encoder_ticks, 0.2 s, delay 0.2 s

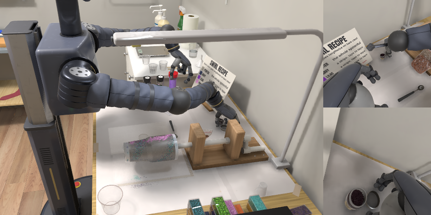R joints 75 0 -101 49 46 -65 86, 693 -14 22, 0 0 -100, 94 -35 0, 54, tips 15 12 124, 24 81 126, 6 81 125, -10 41 66, -21 39 59. L joints 61 50 -53 116 -108 82 -118, 489 137 210, -27 -35 -90, -96 10 26, 56, tips 15 -11 124, 24 -82 125, 6 -82 125, -10 -40 66, -21 -39 60. Torso joints 660. Base. Camera 169 -966 811, 18 81 -56, 98 -19 3
2904,2054,904,2608,2576,1311,3027,54,15,12,124,24,81,126,6,81,125,-10,41,66,-21,39,59,2744,2617,1444,3372,814,2975,702,56,15,-11,124,24,-82,125,6,-82,125,-10,-40,66,-21,-39,60,660,0,0,2048

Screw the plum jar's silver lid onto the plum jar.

2900,2044,882,2588,2586,1331,3032,54,15,12,124,24,82,126,6,82,125,-10,41,66,-21,39,59,2744,2616,1444,3370,815,2976,701,56,15,-12,124,23,-82,125,6,-83,125,-10,-40,66,-21,-39,60,660,0,0,2048
